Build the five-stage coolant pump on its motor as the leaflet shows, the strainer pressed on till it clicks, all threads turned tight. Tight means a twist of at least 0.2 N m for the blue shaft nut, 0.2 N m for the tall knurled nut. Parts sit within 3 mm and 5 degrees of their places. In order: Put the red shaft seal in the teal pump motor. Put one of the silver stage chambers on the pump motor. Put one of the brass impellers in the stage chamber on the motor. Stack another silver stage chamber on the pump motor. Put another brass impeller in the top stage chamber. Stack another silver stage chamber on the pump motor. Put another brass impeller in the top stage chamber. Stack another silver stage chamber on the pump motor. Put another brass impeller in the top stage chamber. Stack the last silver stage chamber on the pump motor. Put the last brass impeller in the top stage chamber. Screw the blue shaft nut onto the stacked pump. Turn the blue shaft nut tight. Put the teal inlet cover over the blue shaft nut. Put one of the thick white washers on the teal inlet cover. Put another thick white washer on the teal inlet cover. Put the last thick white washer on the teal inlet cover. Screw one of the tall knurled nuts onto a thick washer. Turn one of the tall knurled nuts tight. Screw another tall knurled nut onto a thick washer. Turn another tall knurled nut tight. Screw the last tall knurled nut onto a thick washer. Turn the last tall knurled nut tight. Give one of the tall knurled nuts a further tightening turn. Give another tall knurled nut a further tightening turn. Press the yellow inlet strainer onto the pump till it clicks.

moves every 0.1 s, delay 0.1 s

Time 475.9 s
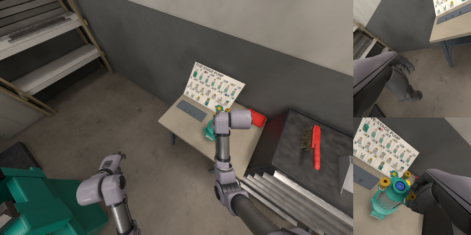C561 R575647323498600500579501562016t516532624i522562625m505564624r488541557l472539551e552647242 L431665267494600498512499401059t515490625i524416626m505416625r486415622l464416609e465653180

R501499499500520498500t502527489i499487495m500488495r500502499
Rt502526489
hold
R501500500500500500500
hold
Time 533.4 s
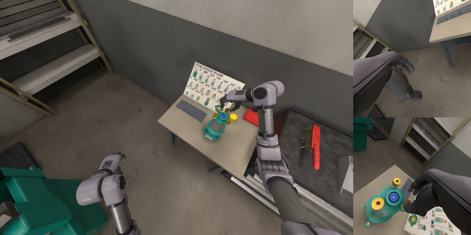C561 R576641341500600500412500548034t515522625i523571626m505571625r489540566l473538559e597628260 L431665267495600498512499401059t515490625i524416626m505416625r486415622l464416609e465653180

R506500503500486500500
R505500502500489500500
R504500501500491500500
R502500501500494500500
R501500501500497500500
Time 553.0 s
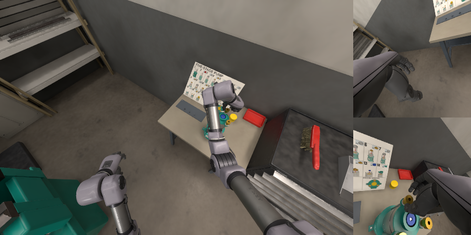C561 R578643343500600500598500522032t515523624i523570625m505570625r489541566l473538559e552633265 L431665267495600498512499401059t515490625i524416626m505416625r486415622l464416609e465653180

R500492500
hold
hold
hold
R500500500 B500500505
B500500518
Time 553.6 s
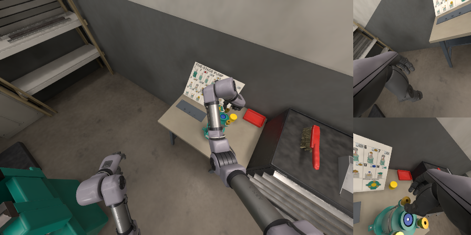C561 R578641343500600500598500522032t515523624i523570625m505570625r489541566l473538559e552632266 L431665267495600498512499401059t515490625i524416626m505416625r486415622l464416609e465653180

B500500536
B500500551
B500500561
B500500561
B500500556
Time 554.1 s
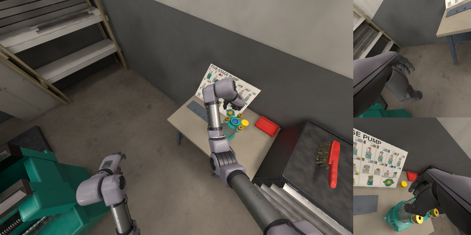C560 R576640346500600500597500524032t515523624i523570625m505570625r489541566l473538559e551631268 L430664267495600498514499401059t515490625i524416626m505416625r486415622l464416609e465652180

B500500541
B500500523
hold
hold
hold
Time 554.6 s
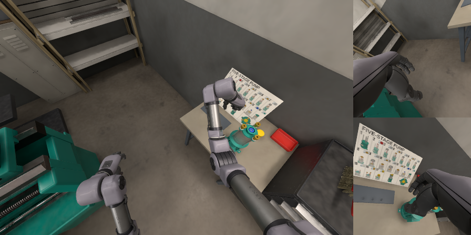C561 R573640345500600500597500523032t515523624i523570625m505570625r489541566l473538559e547631268 L427664267495600498514499401059t515490625i524416626m505416625r486415622l464416609e462652180

hold
R501500500t500499500i500501500m500501500
R507501499500497500500t500496500i500505500m500504500
R514502498500494500500t500492500i501508500m500508500
R524503496500491500500t500490500i501510500m500510500
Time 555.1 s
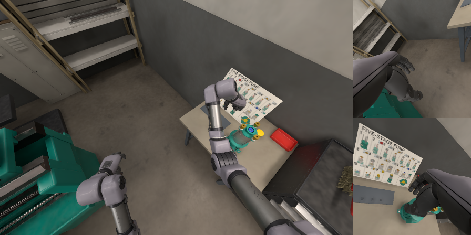C561 R576641345500600500596500528040t515519624i523575625m505575625r489541566l473538559e550632267 L426664267495600498514499401059t515490625i524416626m505416625r486415622l464416609e462652180

R532503495500488500500t500489500i501510500m500511500
R542504493500485500500t500489500i501510500m500511500
R548505493500482500500t500492500i501508500
R550506492500481500500
R550506492500481500500
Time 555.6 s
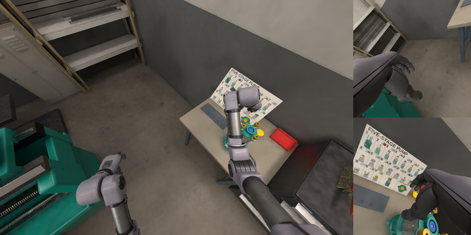C561 R597643342500600500584500554069t515505624i524589625m505589625r489541566l473538559e574637259 L427664267495600498514499401059t515490625i524416626m505416625r486415622l464416609e462652180

R551509492501481500500
R550513492501481500500
R548520492500482500500
R546528493500482500500
R543537494501484501500
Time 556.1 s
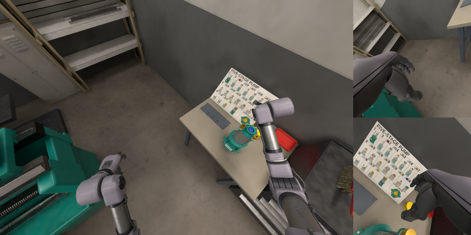C561 R621650339501600499564500577070t515504624i524589625m505589625r489541566l473538559e603633245 L426664267495600498514499401059t515490625i524416626m505416625r486415622l464416609e462652180

R539541494501485501500
R536543494501487500500
R535545494501487500500
R534546494500487500500
R535547495500488500500
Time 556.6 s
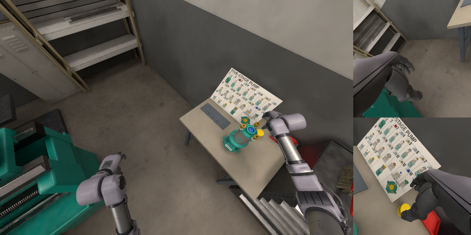C561 R642674336500600499539501592070t515504624i524589625m505589625r489541566l473538559e620624233 L426664267495600498514499401059t515490625i524416626m505416625r486415622l464416609e462652180

R532545496501489500500
R528541496501490500500
R523534496501491500500
R518527497500493500500
R513520498500495499500
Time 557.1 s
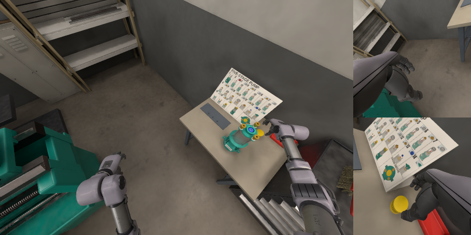C561 R656693334499600500522500598070t515504624i524589625m505589625r489541566l473538559e616625241 L426664267495600498514499401059t515490625i524416626m505416625r486415622l464416609e462652180

R508512499500497499500
R504506499
hold
hold
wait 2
R497506501
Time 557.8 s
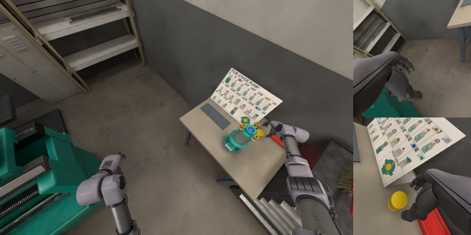C561 R659696334500600500519500598070t515504624i524589625m505589625r489541566l473538559e615624244 L426664267495600498514499401059t515490625i524416626m505416625r486415622l464416609e462652180

R495512502
R492517503
R493518503
R495517502
R498515501t500503500i500498500m500498500
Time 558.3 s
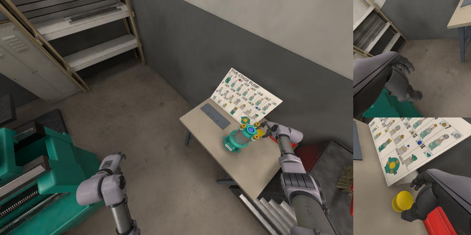C561 R656704335500600500519500598070t515504624i524589625m505589625r489541566l473538559e609626249 L426664267495600498514499401059t515490625i524416626m505416625r486415622l464416609e462652180

R500513500t500506500i499494500m500495500
R500510500t500509500i499491500m500492500
R500505500t500510500i499490500m500490500
Rt500501500i500499500m500497500
Rt501511499i500495500m500495499r500500499
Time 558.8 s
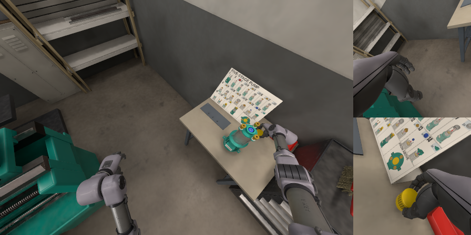C561 R655709335500600500519500598052t515513624i523580625m505580625r489541566l473538559e607624255 L426664267495600498514499401059t515490625i524416626m505416625r486415622l464416609e462652180

Rt502528494i499487498m500489497r500500497l500500498
Rt504541487i498479496m500481494
Rr500500497l500500497
Rt504541487i498476495m500478494r500500497
Rl500500498
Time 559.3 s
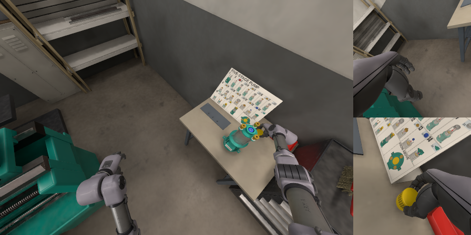C561 R655709335500600500519500598048t514517624i523580625m505580625r489541562l473538556e607624255 L426664267495600498514499401059t515490625i524416626m505416625r486415622l464416609e462652180

Rr500500497l500500498
Rt505537489i498479496m500481495l500500498
Rt505532491i499482497m500484496r500501497l500501498
Rt504529493i499484497m500486496l500501498
R500499500t504525495i499486498m500487497r500501498l500501498
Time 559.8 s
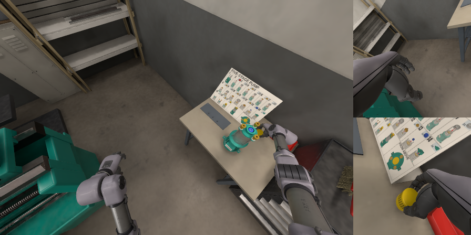C561 R655709335500600500519500598048t514516624i523579625m505579625r488541557l473538553e607624255 L426664267495600498514499401059t515490625i524416626m505416625r486415622l464416609e462652180

R500493500t503524495r500501499
R500485500m500488497r500501499l500501499
R498479501t503527494i499485498m500487497
R494474503t503534491i499482497m500484496l500501499
R488469504500502501500t504539488i498479496m500481495
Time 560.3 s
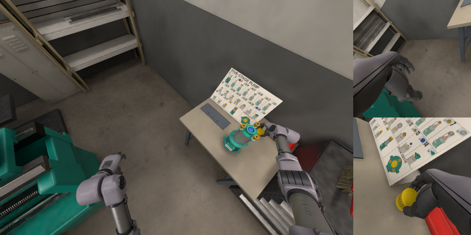C561 R655702336500600500519500598048t515516624i523579625m505579625r488543556l472540551e611627246 L427664267495600498514499401059t515490625i524416626m505416625r486415622l464416609e462652180

R483464505500503501500t504540487i498478495m500481494
R479459506500503500500
R477456508500503500500t504538488i498479495
R479460507500503501500t504536489i498480496m500482495
R481465506500502501500t504534491i499482497m500484496
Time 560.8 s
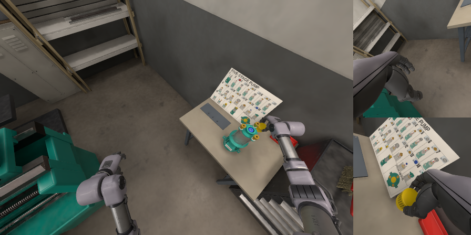C561 R644682338500600500524500597048t514516624i523579625m505578625r488543556l472540551e618625236 L426664267495600498514499401059t515490625i524416626m505416625r486415622l464416609e462652180

R483471504500502501500t503531492i499484497m500486496
R482472503500503500500t503529493i499485497
R478468501500504500500t503527494i499486498m500487497
R473462500500504500500t503526494m500488497
R471458499500504501500
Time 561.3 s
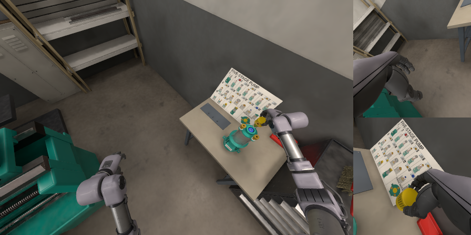C561 R634664340500600500530500595048t515516624i523579625m505579625r488543556l472540551e621623234 L426664267495600498514499401059t515490625i524416626m505416625r486415622l464416609e462652180

R470455497500505501500t503528494i499485498m500487497
R471455494499505500500t503532492i499482497m500484496
R472455492499505500500t503534490i499481496m500483495
R477462491500504501500
R482469490500503501500
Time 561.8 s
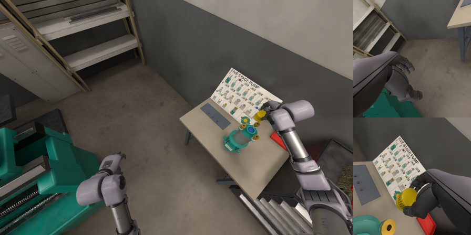C561 R619641336500600500539500592048t514516624i523579625m505578625r488543556l472540551e623620236 L426664267495600498514499401059t515490625i524416626m505416625r486415622l464416609e462652180

R485476490499503500500
R487483491499502500500
R487491489499502501500
R487496484500503501500t504533492i499483497m500484496
R484498478500504500500
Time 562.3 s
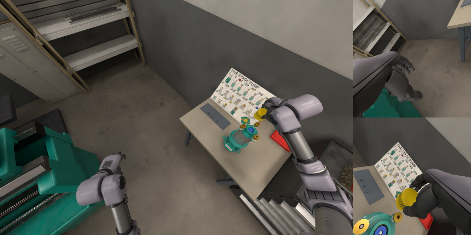C561 R611632330500600500543500590048t514516624i523579625m505578625r488543556l472540551e625618235 L427664267495600498514499401059t515490625i524416626m505416625r486415622l464416609e462652180

R481499473500505500500
R481499473499505500500t504530492i499484497m500486496
R484499476499504500500t504529493i499485498
R487499482m500487497
R491500488500502500500t503531492i499484497m500486496
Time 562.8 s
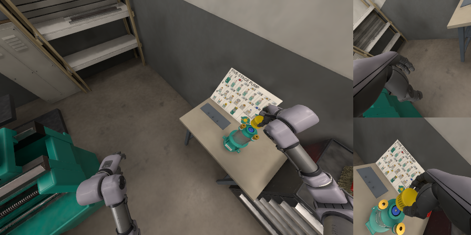C561 R602631317500600500550500586048t515515624i523579625m505578625r488543556l472540551e628616229 L426664267495600498514499401059t515490625i524416626m505416625r486415622l464416609e462652180

R496500494
Rt503532492i499483497m500485496
hold
hold
hold
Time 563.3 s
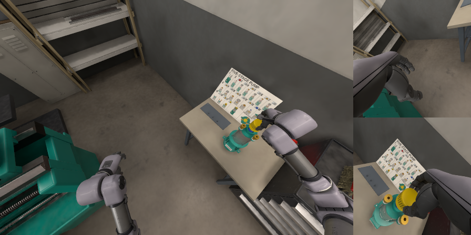C561 R601631315500600500551500586048t515516624i523579625m505578625r488543556l472540551e627617228 L427664267495600498514499401059t515490625i524416626m505416625r486415622l464416609e462652180

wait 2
R500501500
R500503500
R500505500499500501500
R500505499
R500505499
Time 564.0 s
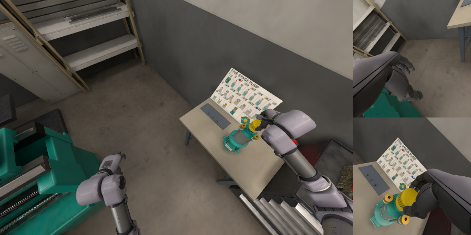C561 R601633315499600499551501586048t515516624i523579625m505578625r488543556l472540551e627617228 L426664267495600498514499401059t515490625i524416626m505416625r486415622l464416609e462652180

R499506500
R499506500
R499506500
R501505500t502532492
R500506500
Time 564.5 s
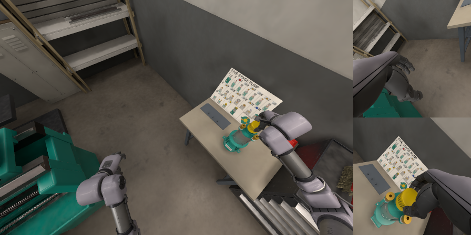C561 R601636315499600499551501586048t515516624i523579625m505578625r488543556l472540551e625620227 L427664267495600498514499401059t515490625i524416626m505416625r486415622l464416609e462652180

R500506500
R500506500
R500506500
R500506500
R500505500
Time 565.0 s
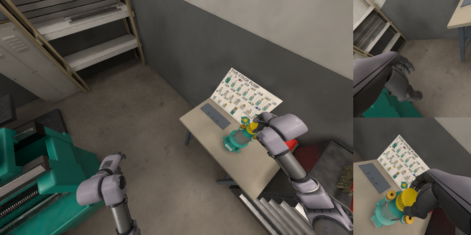C561 R600639315499600499551501586048t514516624i523579625m505578625r488543556l472540551e622624226 L426664267495600498514499401059t515490625i524416626m505416625r486415622l464416609e462652180

R500505500
R500507500
R500506500
R500506500
R500506500
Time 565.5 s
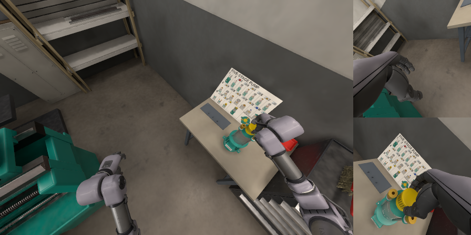C561 R601642315499600499551501586048t514516624i523579625m505578625r488543556l472540551e620627225 L427664267495600498514499401059t515490625i524416626m505416625r486415622l464416609e462652180

R500505500
hold
R500500500
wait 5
R500501500t505537489i499481496m500483495
R500502500t506548482i498475494m500477492
R500503500t507549481i498474494m500476492
R500504500t507551479i498472493m500474491
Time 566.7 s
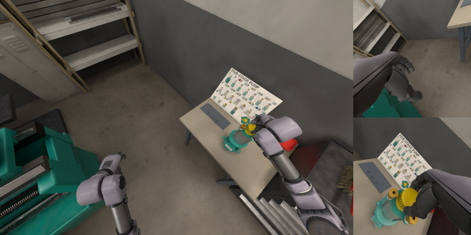C561 R601643315499600500551501586047t514516624i523578625m505578625r488543556l472540551e619628224 L427664267495600498514499401059t515490625i524416626m505416625r486415622l464416609e462652180

R500505499
R500506499i498472493
R500507499
R500508499
R500509499
R500510499
hold
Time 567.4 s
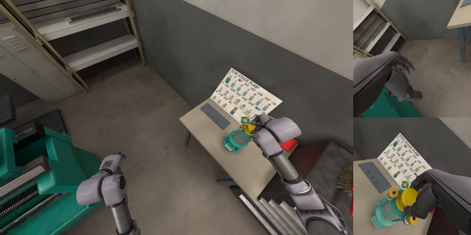C561 R600644315500600500551500586047t514516624i523578625m505578625r488543556l472540551e619628224 L427664267495600498514499401059t515490625i524416626m505416625r486415622l464416609e462652180

hold
hold
R500507499
R500506499
R500504499
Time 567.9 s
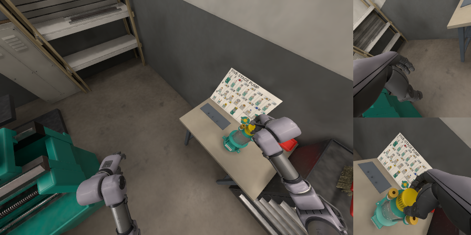C561 R601644315500600500551500586047t513515624i523577625m505577625r488543556l472540551e619628224 L427664267495600498514499401059t515490625i524416626m505416625r486415622l464416609e462652180

R499503499
R499501499
R500500499
R500500499
hold
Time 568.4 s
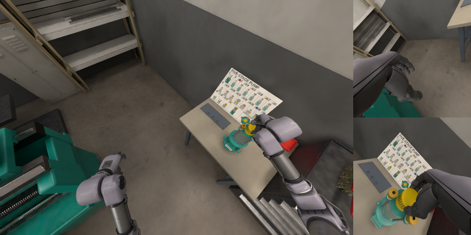C561 R601643315499600499551501586047t513516624i523578625m505578625r488543556l472540551e620627224 L426664267495600498514499401059t515490625i524416626m505416625r486415622l464416609e462652180

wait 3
R500499500
hold
hold
R499499499t503528494i499485498m500486497
R499498499t500501500i500499500m500499500
R499493499t500499500i500501500m500500499
R499486499i500499500m500499500
R500477500i500498500m500498500
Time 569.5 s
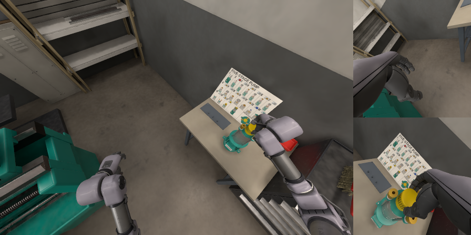C561 R600641315499600499551501586051t513514624i524580626m505581625r488543556l472540551e621625225 L426664267495600498514499401059t515490625i524416626m505416625r486415622l464416609e462652180

R500472500t500499500i500499500m500499500
R500473500t501496500i500504500m500504500r500498504l500498504
R500476500t501494500i501508500m500508500r500497506l500499504
R500481500t501493500i501510500m500510500r500498507l500499504
R500487500t501492500i501510500m500511500r500500506l500499505
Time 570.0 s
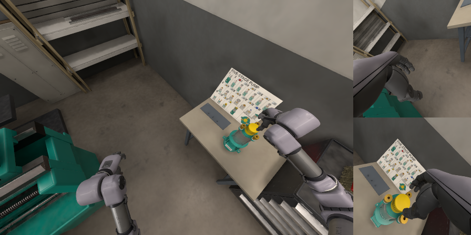C561 R601628315500600499551501586063t514509624i524587626m505586626r489540562l473539555e630612230 L427664267495600498514499401059t515490625i524416626m505416625r486415622l464416609e462652180

R500494500t501491500i501510500m500511500
R500498500t500490500i501510500m500511500r500500502l500499503
Rt500491500i501509500m500509500r500500501
Rt500494500i500504500m500504500l500500501
hold
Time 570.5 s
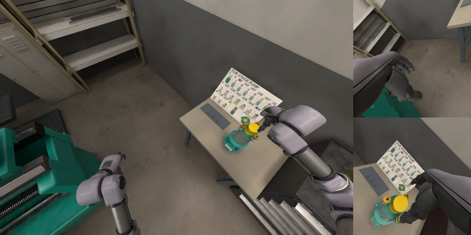C561 R600626315499600499551501586092t515495624i526602626m505602626r489540566l473537559e632609230 L426664267495600498514499401059t515490625i524416626m505416625r486415622l464416609e462652180

Ri500498500m500498500
Ri500497500
hold
hold
hold
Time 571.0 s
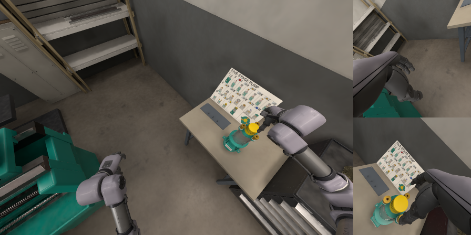C561 R600626315499600499551501586090t515494624i525599626m505600626r489540566l473538560e632609230 L426664267495600498514499401059t515490625i524416626m505416625r486415622l464416609e462652180

hold
hold
hold
hold
hold
